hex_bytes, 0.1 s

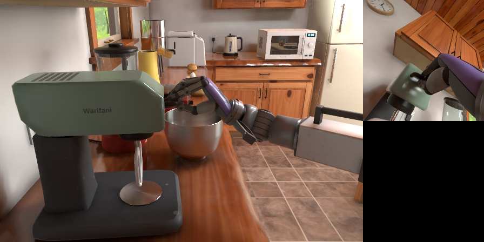R -21 188 624, -99 16 -7, -16 -99 -1, 0, tips 15 40 121, 20 53 120, 4 51 122, -13 54 119, -29 52 107. Camera 477, 0 36 93, 100 1 0

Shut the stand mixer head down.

800800800800800800FFF800800800800800800800800800800800800800800800
